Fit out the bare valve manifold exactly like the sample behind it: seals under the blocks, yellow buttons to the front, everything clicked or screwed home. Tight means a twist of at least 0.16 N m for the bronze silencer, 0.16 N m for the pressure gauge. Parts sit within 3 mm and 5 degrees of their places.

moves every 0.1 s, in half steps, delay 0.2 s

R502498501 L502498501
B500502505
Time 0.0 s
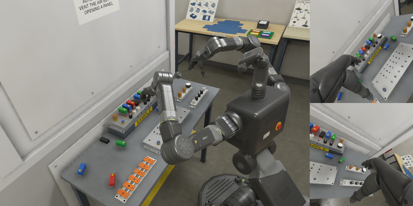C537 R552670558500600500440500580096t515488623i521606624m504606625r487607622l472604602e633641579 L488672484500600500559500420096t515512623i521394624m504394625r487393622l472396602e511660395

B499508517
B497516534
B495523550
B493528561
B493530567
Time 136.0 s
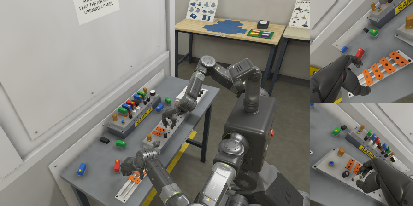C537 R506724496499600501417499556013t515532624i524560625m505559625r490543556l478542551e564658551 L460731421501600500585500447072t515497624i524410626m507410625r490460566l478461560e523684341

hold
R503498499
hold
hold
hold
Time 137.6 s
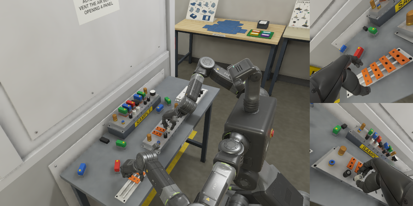C537 R506726496499600501417498556013t515532624i524560625m505559625r490543556l478542551e563660551 L460733421500600500585500447072t515497624i524410626m507410625r490460566l478461560e522685341

R503512499498500499500 L504522502t500491500i500508500m500509500
R504514500e495506496 L503516499t500497500i500501500m500501500
R502516501e497500497 L502506501t500493500i500502500m500503500r500500499l500500499
R502514501t503526490i498484494m500488494e494504493 Lt500497500i500503500m500503500r500500501l501500500
R502514501 Lt500496500i500504500
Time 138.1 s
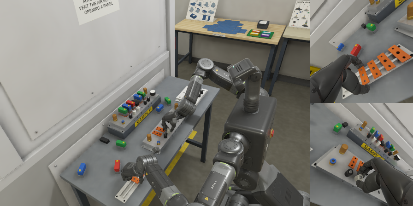C537 R506730496499600500417499556013t514532624i523560625m505559625r490543556l478542551e562661551 L460738421500600500585500447062t515491624i524414626m507414625r490460566l478461560e522684342

R504520502t503528489i497484494m500487494 Lt500498500i500504500m500505500r500500501
R502522501 Lt500497500i499500500m500501500
R503524499t504529488i497486495 L499496502t500492500i500502500m500502500r500500498l500500498
L499492502t500487498i499504499m500504499r500500497
L499484502t500487499i500505500m500505499l500500497
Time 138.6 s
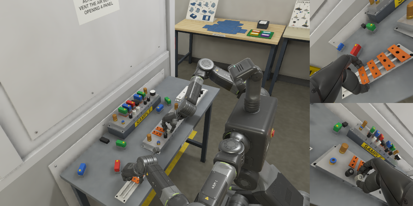C537 R506731496498600500417498556013t514532624i523560625m505559624r490543556l478542551e562662551 L460738421500600500585500447056t515488624i523417626m507418625r490460566l479461560e522684342

R502514501 L499478502t501487499i500507500m500508499r500500497
R502506501 L499476502t501488499i500508500r500500497l501500497
R502498501 L499480502
R502490501 L499484502t501487498m499507499r500500497l500500498
Rt504527489i497486495m500487494 L501488503r500500497l500500498
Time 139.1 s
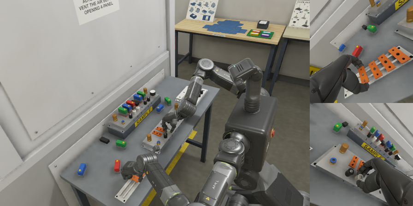C537 R506731496499600500417499556013t514532624i524560625m506560625r490543556l478542551e562662551 L460734421500600500585500448053t515486625i524418626m507418625r491460562l479461556e522684341

hold
R503492499t504525490i497487495m500488494 Lr499499497l500499498
Rt503524491i498488496m499489495
Rt503523492
Rt503522492i498489496m499490495 Lr500499499l500499499
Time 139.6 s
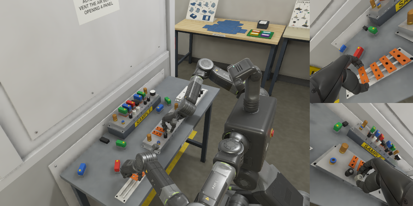C537 R506730496499600500417499556013t514532624i524560625m506560625r490543556l478542551e562662551 L460733421500600500585500447053t515486624i524418626m506418625r490460558l479460553e522684341

hold
Rt503520493 L503498497
Ri498490496m501491496 Lr500498499l500499499
hold
L504498502
hold
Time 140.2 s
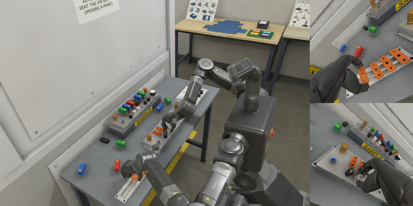C537 R506730496499600500417499556013t514532624i524561625m506560625r490543556l478542551e562662551 L460733421500600500585500447053t515486624i524418626m506418625r490457556l478458551e523684341

Rm499490495
Rt501510497i499495498m500495498
R503494499t500499500i500501500m501500500
Rm500501500
Rt500499500i500502500m500502500
Rt500498500i500502500m500502500 L504486502
R502498501t500497500i500503500m500503499 L504468506
R502488501t501496500i500504500m500505499r500500503l500499501 L513458528
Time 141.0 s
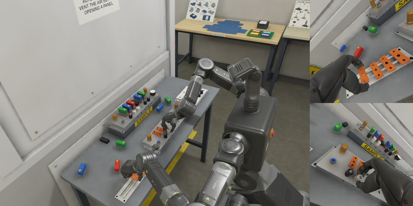C537 R506730496499600500417499556018t514530624i525563625m506563626r490543556l478542551e562661551 L460733421500600500585500448053t515486624i524418626m506418625r490457556l478458551e523684341

R504474502i499503500r500498506l501498505 L528460559
R508460510t501499500i499502500r500499504l500498504 L540468586499502502500
R514454522r500498505l501498506 L546474602
R528460544t500497500i500504500m500503500r500499504e540472534 L549476610e426496565
R547474570r500498503l501500504 L550476611e424490580
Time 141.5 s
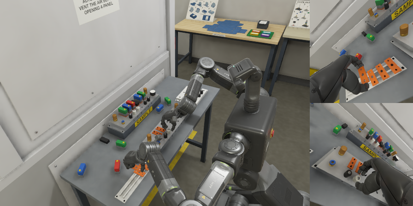C537 R507724497499600500417499556026t515526624i524567625m506568625r490542561l478540555e565658553 L465725433500600500585500447053t515486624i524418626m506418625r490457556l478458551e513685349

R559488591500498500500r500500502l500500502 L550476611e425486591
R563496597r500500502 L551478609
R563498597 L551480609499502502500
R565498598501498498500 L551482609
R565496598e615516561 L549488608
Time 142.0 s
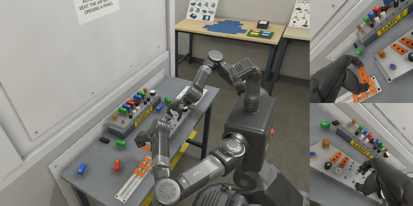C537 R519720517499600500417499555032t515523624i524571625m507571625r490540565l479539559e585657570 L478719461499600500585500447053t515486624i524418626m506418625r490457556l478458551e494682373

R564496600e624518555 L550492611e461486628
R563498597500498500500e627526545 L551500609e473486626
R565498598e631534536 L550502611501500503500e484490631
R563504597499498497500e630540524 L549508608e495494627
R561510596e624544513 L548510606
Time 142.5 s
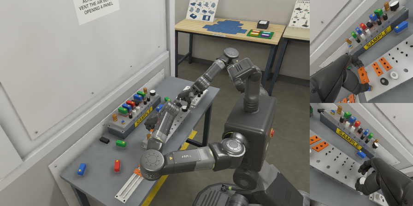C537 R534720541499600500416499554033t515523624i524571625m507571625r490540566l479539559e617663583 L490718489499600499584501446053t515486624i524418626m506418625r490457556l478458551e485679405

R559516591500498500500e616550502 L541518589
R558520586e611546494 L530532564
R547518570e586540491 L515542533
R533512548e555528490 L507544510
R517504525 L501530498
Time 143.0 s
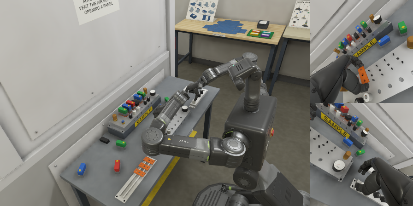C537 R550724565499600499415500553033t515523624i524571625m507571625r490540566l479539559e645674584 L500724512498600499584501446053t515486624i524418626m506418625r490457556l478458551e487681427

R507500510 L499516497
hold
hold
hold
L502496496
